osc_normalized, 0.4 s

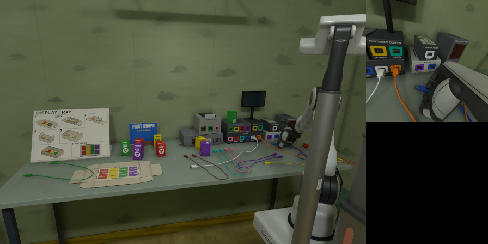R 701 -279 819, 28 31 -91, 82 -57 5, 9, tips 24 45 154, 25 88 157, 9 62 105, -14 57 93, -30 55 85. Base. Camera -563 670 1391, 94 -21 -27, -21 -98 1

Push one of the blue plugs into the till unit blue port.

[0.026, 0.006, 0.012, -0.002, 0.004, 0.019, 0.83, 0.000, 0.000, 0.000, 0.000, 0.000, 0.000, 0.000, 0.000, 0.000, 0.000, 0.000, 0.000, 0.000, 0.000, 0.000, 0.000, 0.000, 0.000]
